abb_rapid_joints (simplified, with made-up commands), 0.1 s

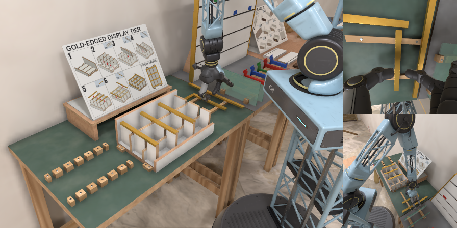R joints 41 43 -20 132 32 8 55, 266 -421 49, -13 -10 -99, -78 -61 16, 25, tips 0 -25 158, 30 125 157, 0 23 160, -30 123 158. Torso joints 586. Base. Camera 674 798 768, -15 -82 -55, -99 16 3
MoveAbsJ [40.8,43.2,-19.7,131.5,32.3,7.7,54.6], v10, fine, tool0;
g_MoveTo 24.5;
Set_thumb [0.0,-25.1,157.6];
Set_index [30.3,124.8,156.9];
Set_middle [0.0,22.7,160.2];
Set_ring [-30.3,123.2,158.4];
Set_torso [586.4];
Set_base [0.0,0.0,0.0];

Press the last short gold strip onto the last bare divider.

MoveAbsJ [41.5,45.8,-18.2,130.7,33.1,5.7,54.7], v150, fine, tool0;
g_MoveTo 24.7;
Set_thumb [0.0,-25.6,157.0];
Set_index [30.3,125.1,157.0];
Set_middle [0.0,23.1,160.0];
Set_ring [-30.3,125.3,156.9];
Set_base [0.1,0.0,0.0];
